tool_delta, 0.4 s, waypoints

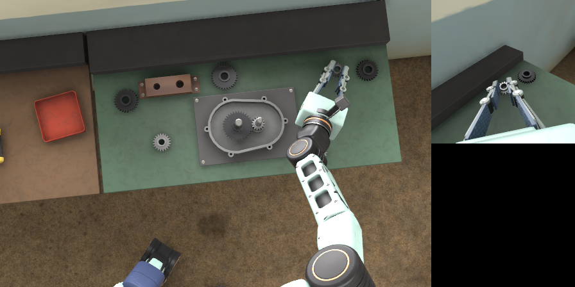R 279 1377 284, 35 54 77, 91 0 -41, 20. Camera 1427, -1 100 8, 100 1 0

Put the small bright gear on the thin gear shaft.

R524476435511500493480
